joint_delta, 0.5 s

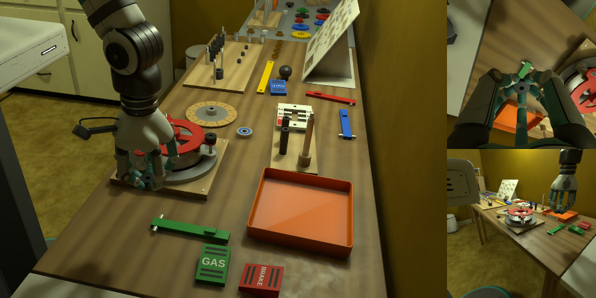R joints 12 28 118 1 34 -81, 507 -95 149, -1 1 -100, 37 93 0, 24, tips 0 -19 145, 19 -5 146, 12 17 146, -11 17 146, -19 -6 146. Torso joints 754. Camera 787 -616 613, -21 80 -56, 96 27 2

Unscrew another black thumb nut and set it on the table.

R547567416491512679485t500507496i491500496m493492495r506493496l508505495
